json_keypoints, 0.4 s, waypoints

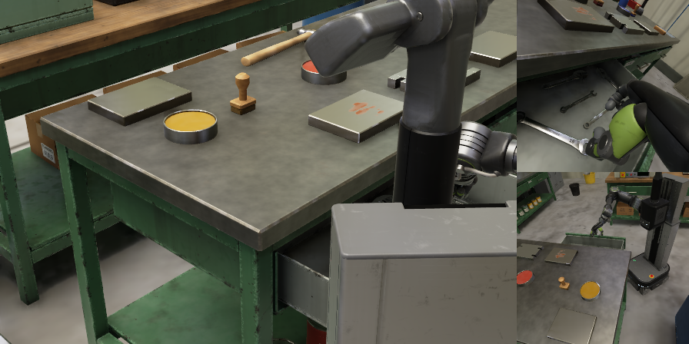R 505 -139 805, 10 24 -96, 92 -38 0, 21, tips 19 26 97, 20 76 98, 7 50 71, -12 47 64, -26 44 58. Camera -653 189 1505, 88 -1 -48, -2 -100 -1
{"arm": {"points": [492.3, -167.5, 920.3, 485.9, -130.7, 804.4, 523.8, -146.4, 804.6], "thumb": [18.9, 25.6, 96.9], "index": [19.6, 76.0, 97.6], "middle": [6.7, 49.5, 70.7], "ring": [-12.2, 46.6, 63.6], "little": [-26.0, 44.1, 57.7]}}

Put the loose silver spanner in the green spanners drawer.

{"arm": {"points": [493.1, -167.0, 969.8, 486.0, -130.5, 853.9, 523.9, -146.0, 853.9], "thumb": [18.9, 25.4, 96.9], "index": [19.3, 76.0, 97.5], "middle": [6.8, 49.6, 70.0], "ring": [-12.1, 46.7, 63.6], "little": [-25.9, 44.2, 57.7]}}
